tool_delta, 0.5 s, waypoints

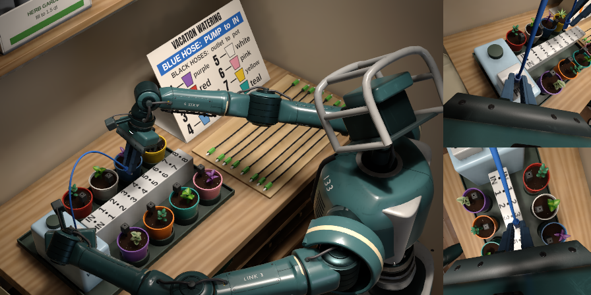R -233 1310 1297, -27 94 -23, -68 -2 73, 13. L -341 1326 1073, -7 69 72, 100 0 9, 14. Base. Camera 1488, 0 69 72, 100 -1 0

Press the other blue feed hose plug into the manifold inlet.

R500501502500500500487 L497500503500499499486 B500500500
